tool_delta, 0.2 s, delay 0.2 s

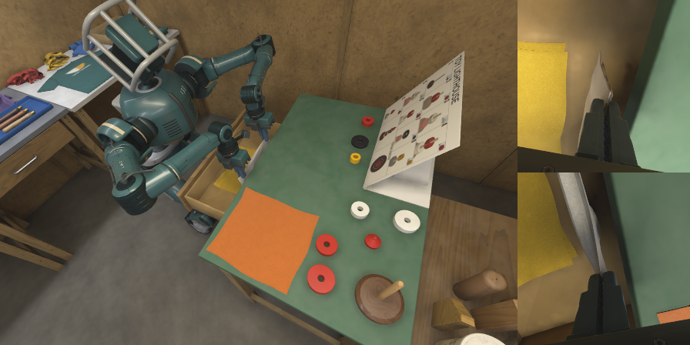R -155 708 534, 15 99 -8, 87 -17 -46, 2. L -64 710 716, 15 99 -7, 87 -17 -46, 3. Base. Camera 1506, -10 79 60, 99 13 0

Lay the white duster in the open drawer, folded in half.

R500475518504500500501 L500475517504500500501 B500500500
